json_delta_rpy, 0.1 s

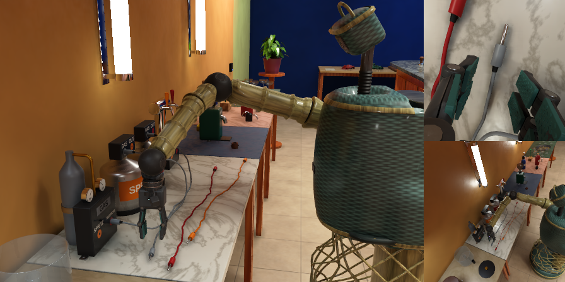R 733 275 67, 0 11 -99, 100 5 1, 50. Base. Camera 400 1463 722, 11 -95 -28, -99 -12 0

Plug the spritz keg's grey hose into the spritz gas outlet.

{"arm": {"position": {"x": 0.1, "y": 0.0, "z": -5.1}, "rotation": {"roll": 0.0, "pitch": 0.0, "yaw": 0.5}}}
